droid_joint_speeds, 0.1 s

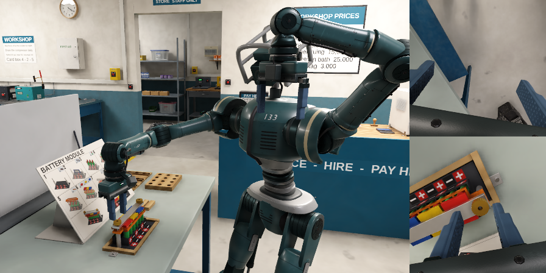R joints 77 22 -73 59 -106 94 -79, 594 -166 128, 0 0 -100, 91 42 0, 40. L joints -8 138 44 99 -36 103 -141, 330 255 494, 0 0 -100, 0 100 0, 110. Torso joints 456. Base. Camera 953 729 610, -61 -76 -23, -78 63 1

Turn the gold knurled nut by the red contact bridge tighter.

[0.00, -0.01, 0.00, -0.01, 0.00, 0.00, 0.00, 0.64, 0.00, 0.00, 0.00, 0.00, 0.00, 0.00, 0.00, 0.00, 0.000, 0.000, 0.000, 0.00]
